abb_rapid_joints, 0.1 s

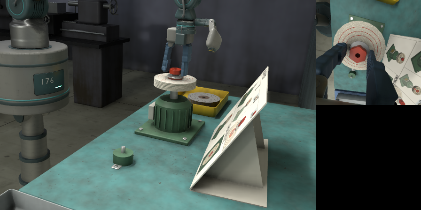R joints -14 52 67 -1 60 93, 709 163 222, 1 -1 -100, 98 20 1, 55. Torso joints 338. Camera 1328 -778 489, -57 75 -33, 78 62 5
MoveAbsJ [-13.7,52.0,67.3,-0.5,59.8,92.6], vmax, fine, tool0;
g_MoveTo 55.0;
Set_torso [337.8];

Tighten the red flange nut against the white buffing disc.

MoveAbsJ [-14.8,51.4,68.4,-0.1,59.3,61.6], vmax, fine, tool0;
